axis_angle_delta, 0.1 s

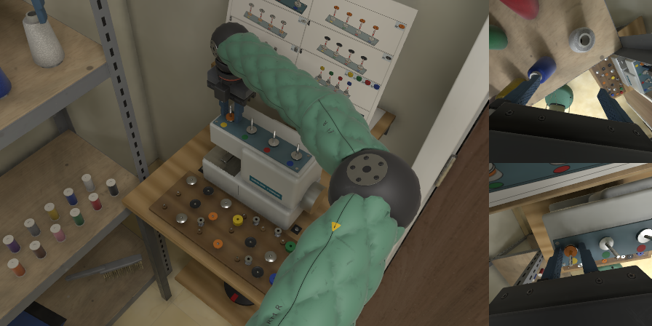R 964 -411 935, 0 0 -100, -66 -75 0, 32. L 902 -10 1260, 0 0 -100, 0 -100 0, 110. Camera 178 -373 1715, 63 -6 -78, -7 -100 2

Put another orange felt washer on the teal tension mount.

right position: -0.8 0.6 0.5; rotation: -0.27 -0.94 0.20 0.1; gripper: 3.8
left position: 0.0 0.0 0.0; rotation: -0.70 -0.70 0.13 0.1
